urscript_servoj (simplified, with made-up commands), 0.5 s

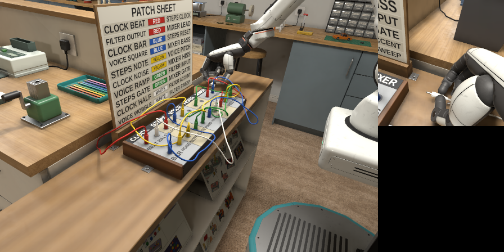R joints 28 29 110 -96 -43 113, 641 -109 26, 1 42 -91, 100 0 1, 0, tips 25 53 154, 26 78 157, 9 62 96, -14 59 85, -30 57 77. Torso joints 459. Base. Camera 245 830 421, 40 -76 -51, -87 -50 6
servoj([0.4859, 0.5068, 1.9222, -1.6808, -0.7568, 1.9654])
rq_move(255)
set_thumb([0.025, 0.053, 0.154])
set_index([0.026, 0.078, 0.157])
set_middle([0.009, 0.062, 0.096])
set_ring([-0.014, 0.059, 0.085])
set_little([-0.030, 0.057, 0.077])
set_torso([0.459])
set_base([0.000, 0.000, 0.0000])

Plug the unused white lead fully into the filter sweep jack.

servoj([0.4980, 0.4405, 1.9503, -1.6895, -0.7425, 1.9562])
set_thumb([0.026, 0.056, 0.153])
set_index([0.027, 0.075, 0.155])
set_middle([0.009, 0.063, 0.094])
set_ring([-0.014, 0.060, 0.083])
set_little([-0.030, 0.058, 0.075])
